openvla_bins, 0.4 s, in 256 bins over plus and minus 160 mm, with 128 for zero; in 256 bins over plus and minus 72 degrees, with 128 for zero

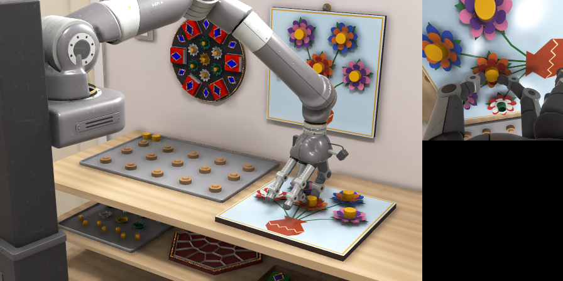R 264 146 1671, -3 95 31, -73 19 -65, 23, tips 0 -26 176, 30 126 155, 0 20 176, -30 126 156. Base. Camera 1527, 1 -95 -32

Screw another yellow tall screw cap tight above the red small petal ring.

128 128 131 128 133 129 14 128 128 128 128 128 128 129 128 128 128 128 128 128 128 128
